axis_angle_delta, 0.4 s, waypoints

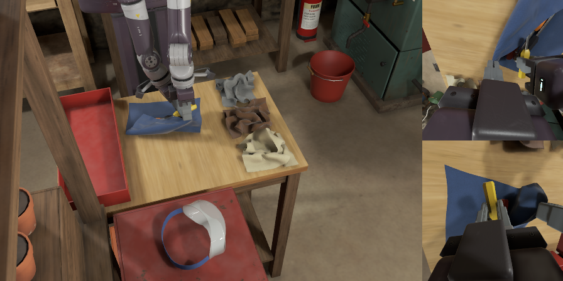R 483 52 848, 19 35 -92, 94 20 27, 21. L 566 58 898, 11 0 -99, -99 4 -11, 1. Base. Camera 1568 -89 1874, -66 15 -74, 25 97 -3

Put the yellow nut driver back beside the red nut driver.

right position: 1.4 -1.8 0.0; rotation: -0.07 0.06 -1.00 12.6; gripper: 1.7
left position: 0.0 0.0 0.0; gripper: 0.3
base: 0.0 0.0 0.0
